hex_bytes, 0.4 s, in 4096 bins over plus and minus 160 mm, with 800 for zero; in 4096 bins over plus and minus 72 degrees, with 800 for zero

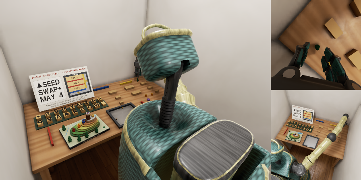R 61 662 1520, 0 100 0, -41 0 -91, 49. Base. Camera 740, 2 49 87, 100 -5 0

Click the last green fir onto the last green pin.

817839A1C800800800C10800800800
